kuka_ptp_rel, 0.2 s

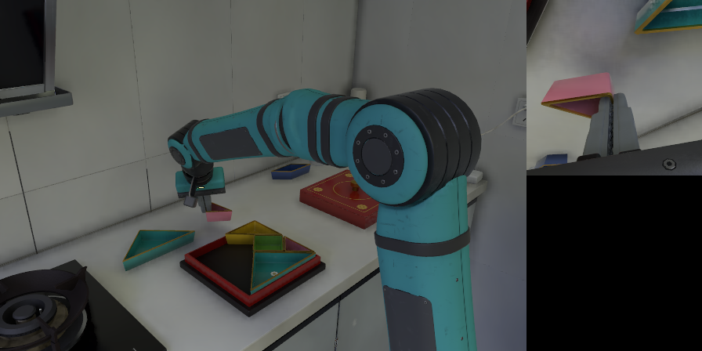R joints -14 9 101 -22 51 42, 804 118 70, 40 -21 -89, 30 95 -9, 2. Camera -182 382 587, 85 -36 -39, -39 -92 0

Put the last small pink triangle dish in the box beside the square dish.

PTP_REL {A1 2.01, A2 -4.43, A3 3.73, A4 8.91, A5 -3.57, A6 -21.05}
GRIP(0.3)
